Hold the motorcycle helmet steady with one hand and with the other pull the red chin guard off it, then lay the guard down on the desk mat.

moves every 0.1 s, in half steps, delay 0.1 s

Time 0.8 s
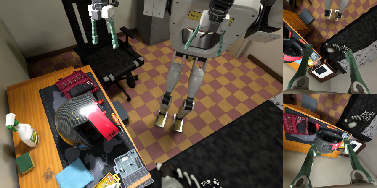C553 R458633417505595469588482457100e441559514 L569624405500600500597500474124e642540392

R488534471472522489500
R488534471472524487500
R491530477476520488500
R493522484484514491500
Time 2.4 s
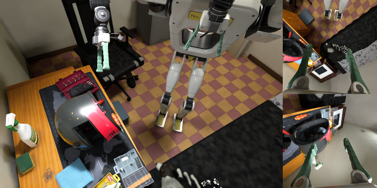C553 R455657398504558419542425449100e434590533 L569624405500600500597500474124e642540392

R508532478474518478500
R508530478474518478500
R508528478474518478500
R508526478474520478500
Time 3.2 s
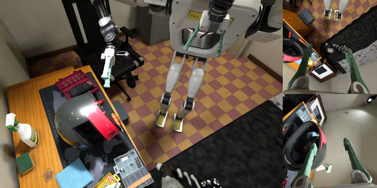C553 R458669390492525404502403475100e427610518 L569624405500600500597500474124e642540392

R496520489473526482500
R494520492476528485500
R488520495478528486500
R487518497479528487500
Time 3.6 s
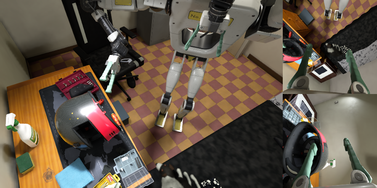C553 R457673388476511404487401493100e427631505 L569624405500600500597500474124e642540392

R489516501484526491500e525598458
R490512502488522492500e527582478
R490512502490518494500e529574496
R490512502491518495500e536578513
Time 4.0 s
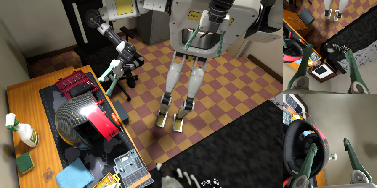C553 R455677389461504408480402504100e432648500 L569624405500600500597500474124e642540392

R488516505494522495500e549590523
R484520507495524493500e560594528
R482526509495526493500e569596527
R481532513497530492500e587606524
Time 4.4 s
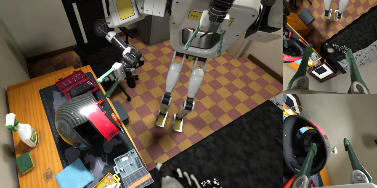C553 R452681390447503415477403512100e445667505 L569624405500600500597500474124e642540392

R476536516498534490500e607612520
R474538518498534490500e613602512
R477536517499532492500e608584503
R483528514501526493500e586558494
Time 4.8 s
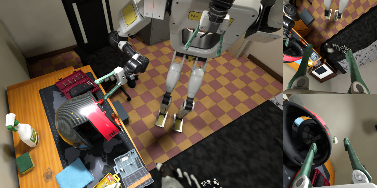C553 R447689394428506431474405518100e467688508 L569624405500600500597500474124e641540392

R489518509500518494500e559536492
R495510503e531518495
R499504502500502500500
R500500500
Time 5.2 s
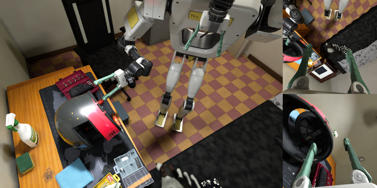C553 R445692395423508437473406520100e475693507 L569624405500600500597500474124e641540392

hold
R498500496500500500490
R485502484e502502494
R466504471500500500485e507504495
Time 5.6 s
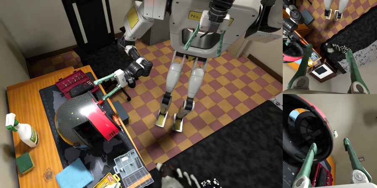C553 R444692394423508437474406521098e475693507 L569624405500600500597500474124e642540392

R447506455e512508492
R431508442e513510482
R427508438e495500472
R431508442500498500485e474488465
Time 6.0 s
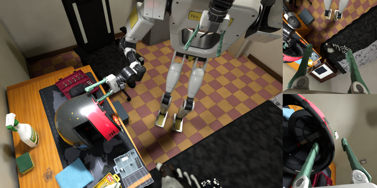C553 R431694382423508437474406521085e477695502 L569624405500600500597500474124e642540392

R441504452e469484468
R451504461e472488474
R463502469e480490478
R473502477e486492483
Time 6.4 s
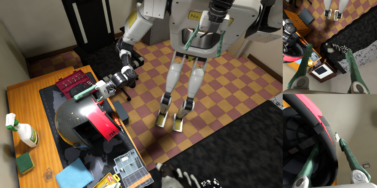C553 R420695373423508437474406521070e472693496 L569624405500600500597500474124e642540392

R485500487e492494491
R495500496500500500500e496498499
R500498500
R502500501500500500460
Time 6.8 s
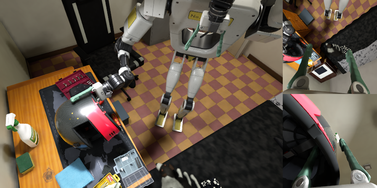C553 R418695372423507437474406521070e471692495 L569624405500600500597500474124e642540392

R500500500500500500460
R500500500500500500460
R500500500500500500460
R500500500500500500460
R503504500500500500460
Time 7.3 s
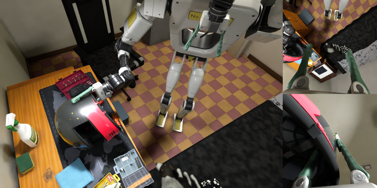C553 R417694372423507437474406522037e470692495 L569624405500600500597500474124e642540392

R504514498501498498468
R505520497503498497500
hold
hold
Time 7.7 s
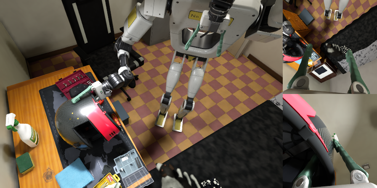C553 R417693372423505437475406522025e470692495 L569624405500600500597500474124e641540392

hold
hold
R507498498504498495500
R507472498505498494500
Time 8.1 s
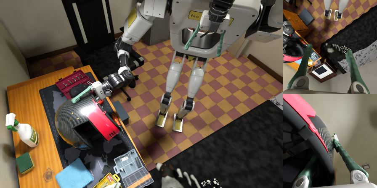C553 R417693372423506437475406522025e470692495 L569624405500600500597500474124e642540392

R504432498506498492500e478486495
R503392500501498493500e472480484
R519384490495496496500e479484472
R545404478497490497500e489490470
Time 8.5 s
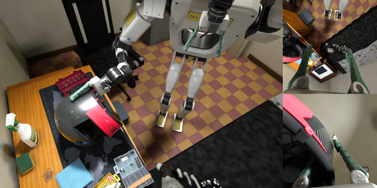C553 R418679371424514436470406516031e465689492 L569624405500600500597500474124e642540392

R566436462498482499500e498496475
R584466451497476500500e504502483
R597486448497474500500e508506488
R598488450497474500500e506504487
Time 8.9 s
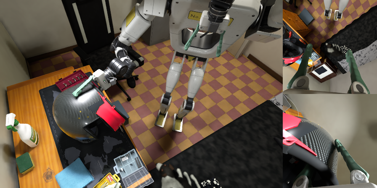C553 R433669363434515426467406510036e466689487 L569624405500600500597500474124e641540392

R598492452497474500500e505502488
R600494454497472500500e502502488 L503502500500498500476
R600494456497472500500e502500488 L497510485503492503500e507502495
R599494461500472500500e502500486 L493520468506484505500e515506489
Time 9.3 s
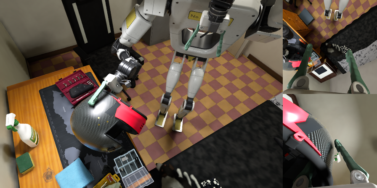C553 R454669352450514414466406504029e467689484 L569624404500600500597500475120e642540391

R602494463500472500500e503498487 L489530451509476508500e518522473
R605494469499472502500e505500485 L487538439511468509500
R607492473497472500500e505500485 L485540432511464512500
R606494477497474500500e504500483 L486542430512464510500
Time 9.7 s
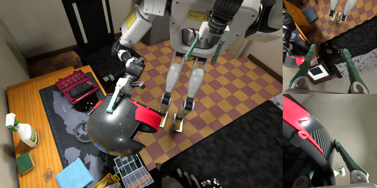C553 R476668344469515406467406496028e468689481 L566631393494600507600506495100e646547384

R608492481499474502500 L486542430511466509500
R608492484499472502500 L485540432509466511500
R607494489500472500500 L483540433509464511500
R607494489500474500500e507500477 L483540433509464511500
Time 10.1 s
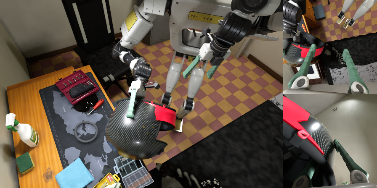C553 R499669340488515402470405489028e470690477 L562640378484598513597513522100e649558375

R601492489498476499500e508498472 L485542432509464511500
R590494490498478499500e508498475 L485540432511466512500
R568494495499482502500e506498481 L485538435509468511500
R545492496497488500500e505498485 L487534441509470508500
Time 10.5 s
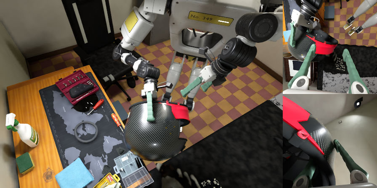C553 R520668337505515401473405484028e472689471 L559649362473595516587516547100e652569368

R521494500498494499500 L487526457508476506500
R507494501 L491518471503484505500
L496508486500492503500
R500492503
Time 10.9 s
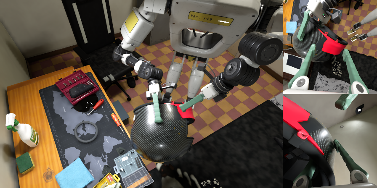C553 R524668337509515402474405483028e472689470 L557654353467593516578517561100e652575366

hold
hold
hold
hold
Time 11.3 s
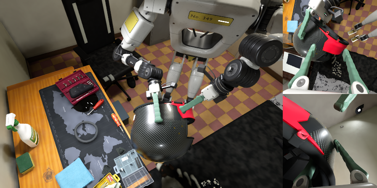C553 R524668337509515402474405483028e472689470 L556654353467593516577517561100e652575366

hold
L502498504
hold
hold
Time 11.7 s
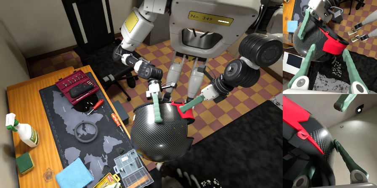C553 R524668337509515402474405483028e472689470 L557654354467593516577517561100e653575366

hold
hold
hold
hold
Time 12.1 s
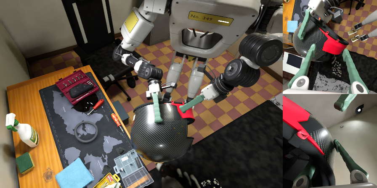C553 R524668337509515402474405483028e472689470 L557654354467593516577517561100e653575366

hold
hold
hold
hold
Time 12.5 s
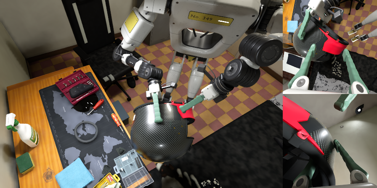C553 R524668337509515402474405483028e472689470 L557654354467593516577517561100e653575366

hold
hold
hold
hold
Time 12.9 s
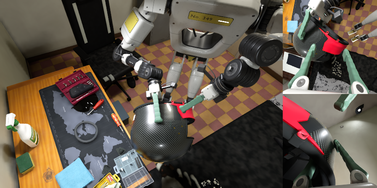C553 R524668337509515402474405483028e472689470 L557654354467593516577517561100e653575366

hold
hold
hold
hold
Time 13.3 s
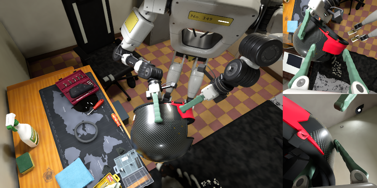C553 R524668337509515402474405483028e472689470 L557654354467593516577517561100e653575366

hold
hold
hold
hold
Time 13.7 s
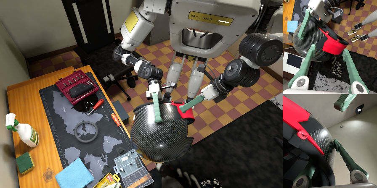C553 R524668337509515402474405483028e472689470 L557654354467593516577517561100e653575366

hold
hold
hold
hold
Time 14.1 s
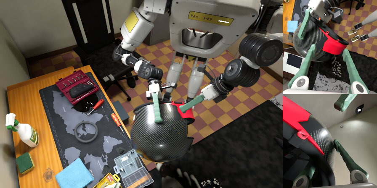C553 R524668337509515402474405483028e472689470 L557654354467593516577517561100e653575366

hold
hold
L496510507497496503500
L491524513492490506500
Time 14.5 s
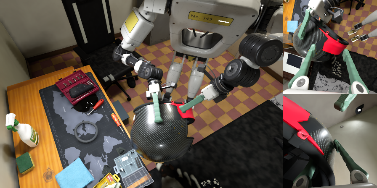C553 R524668337509515402474405483028e472689470 L556654354467593515577517561100e653575366

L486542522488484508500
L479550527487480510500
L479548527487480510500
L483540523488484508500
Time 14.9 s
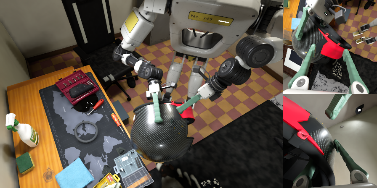C553 R524668337509515402474405483028e472689470 L553664358460592503568527568100e657582363

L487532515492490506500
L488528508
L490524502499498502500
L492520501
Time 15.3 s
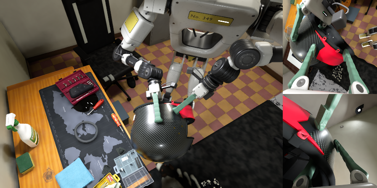C553 R523669337509515402475405483028e472689471 L550670361457590495562533571100e656587362

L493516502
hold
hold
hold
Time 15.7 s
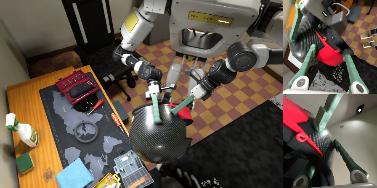C553 R523669336508515401477404483028e472689471 L549672361456590494561535571100e655587362

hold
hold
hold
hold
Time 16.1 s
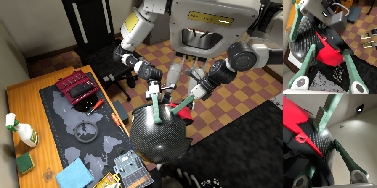C553 R523669336508515402477404483028e472689471 L549672361456590494561535571100e655587362

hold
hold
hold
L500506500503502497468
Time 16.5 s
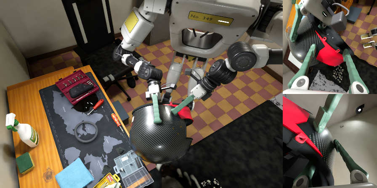C553 R523669336508515402477404483028e472689471 L549672361456590494561535571100e655588362

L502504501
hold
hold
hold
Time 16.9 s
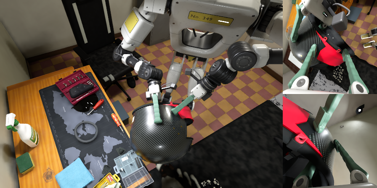C553 R524669337509515402477404483028e472689471 L549672360456589494561535571088e655587362

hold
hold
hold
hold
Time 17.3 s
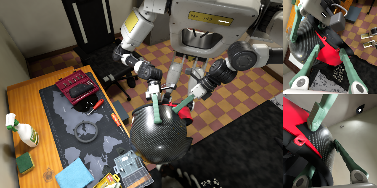C553 R523669336508516402477404483028e472689470 L549672361456589494562535570073e655587362

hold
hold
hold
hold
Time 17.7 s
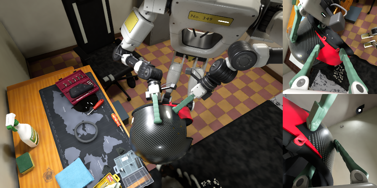C553 R523669336508516402477404483028e472689470 L549672361456589493562536570072e656587362

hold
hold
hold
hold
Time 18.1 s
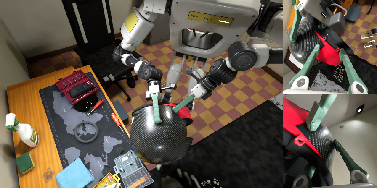C553 R523669336508515402477404483028e472689470 L549672361456589493562536570072e655587362

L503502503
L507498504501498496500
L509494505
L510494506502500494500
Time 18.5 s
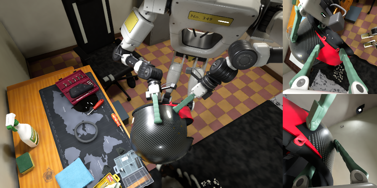C553 R523669336508516402476405483028e472689470 L550670361456589492561537570071e656586362

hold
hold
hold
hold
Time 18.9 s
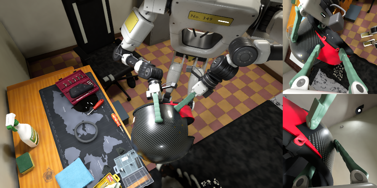C553 R524668337509515402475405483028e472689470 L550670362457590492562535570069e655585362

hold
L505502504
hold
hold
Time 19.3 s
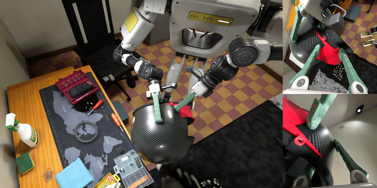C553 R524668337509515402475405483028e472689470 L550669362458590493562535570068e655585362

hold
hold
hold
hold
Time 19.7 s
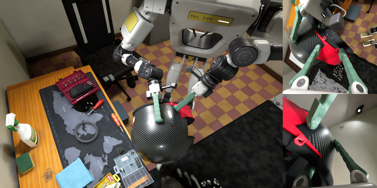C553 R524668337509515402475405483028e472689470 L550669362458590493562535570068e655585363

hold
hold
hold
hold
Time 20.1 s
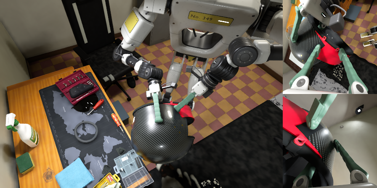C553 R524668337509515402475405483028e472689470 L550669362458590493562535570068e655585363

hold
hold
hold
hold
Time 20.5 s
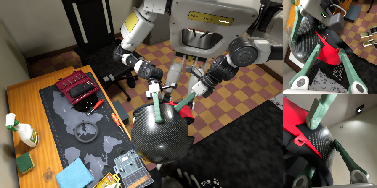C553 R524668337509515402475405483028e472689470 L550669362458590493562535570068e655585363

hold
hold
hold
hold
